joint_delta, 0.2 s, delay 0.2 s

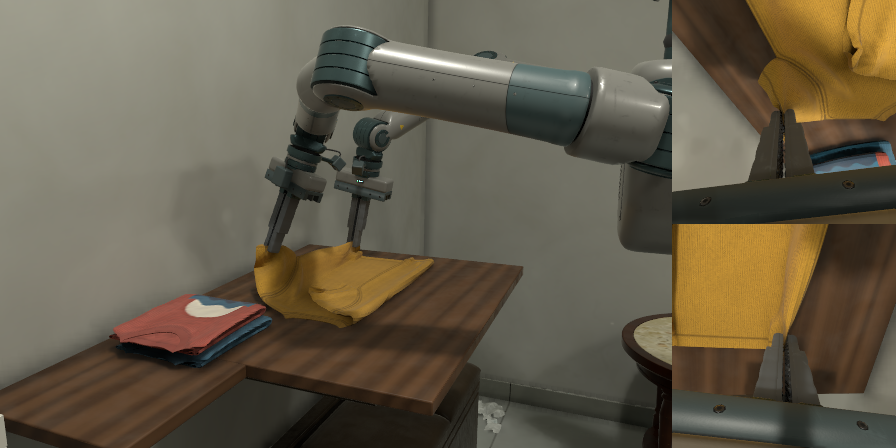R joints 106 26 -123 89 -85 60 -30, 714 -164 48, 19 0 -98, 98 0 19, 4. L joints 104 20 -114 83 -96 72 -46, 758 134 101, 31 15 -94, -89 38 -24, 4. Torso joints 692. Base. Camera 100 1191 403, 43 -88 -21, -90 -44 -1

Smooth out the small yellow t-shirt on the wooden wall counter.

R534528475619388464632499 L537562507660466492734499 B500500500
